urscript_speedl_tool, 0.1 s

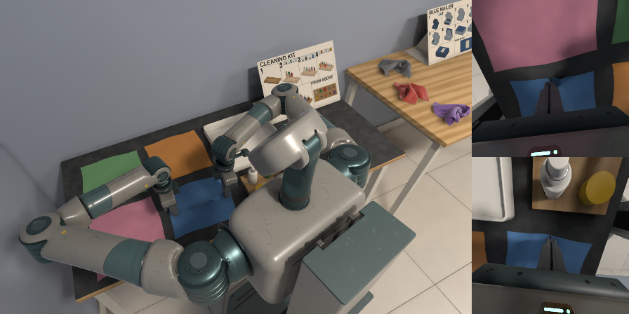R -74 996 692, -3 100 -2, 37 0 -93, 2. L -269 996 612, 4 100 1, -37 0 93, 2. Base. Camera 1810, -3 75 66, 100 4 0

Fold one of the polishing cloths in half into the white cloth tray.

speedl(in_tool([-0.002, 0.001, -0.062, 0.00, 0.00, 0.00]), a=5) # right
rq_move(248) # right
speedl(in_tool([-0.001, 0.006, -0.063, 0.00, 0.00, 0.00]), a=5) # left
rq_move(247) # left
set_base([0.000, 0.000, 0.00])
